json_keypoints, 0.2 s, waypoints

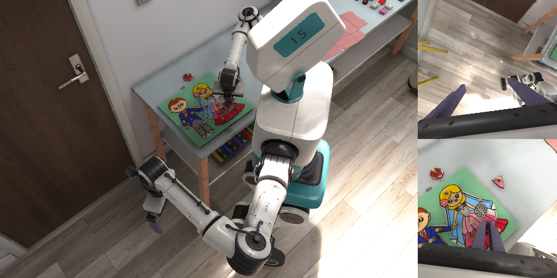R 308 -239 66, 5 -34 -94, -99 -14 0, 10. L 349 405 267, 0 0 -100, 0 -100 0, 128. Base. Camera 84 754 1304, 17 -52 -84, -96 -28 -2
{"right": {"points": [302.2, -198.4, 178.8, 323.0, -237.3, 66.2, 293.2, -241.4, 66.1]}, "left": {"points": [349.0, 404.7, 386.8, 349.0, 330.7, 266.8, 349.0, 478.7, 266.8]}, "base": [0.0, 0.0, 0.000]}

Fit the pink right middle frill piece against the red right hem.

{"right": {"points": [299.0, -198.3, 164.5, 313.7, -237.3, 51.5, 293.8, -239.9, 51.6]}, "left": {"points": [349.0, 404.5, 386.5, 349.0, 330.5, 266.5, 349.0, 478.5, 266.5]}}
